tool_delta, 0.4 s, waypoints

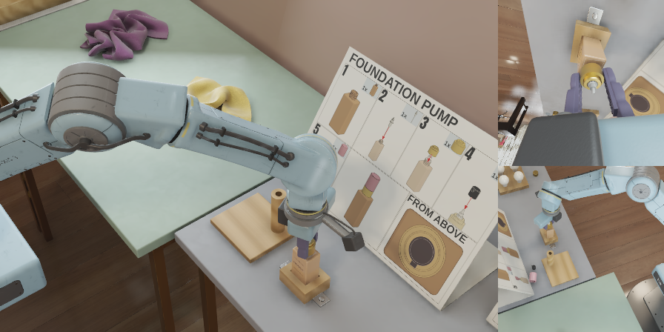R 82 889 745, 1 100 -1, 46 0 89, 28. Camera 1001, -1 68 73, 100 1 0

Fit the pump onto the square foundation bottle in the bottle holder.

R510505501500500593472
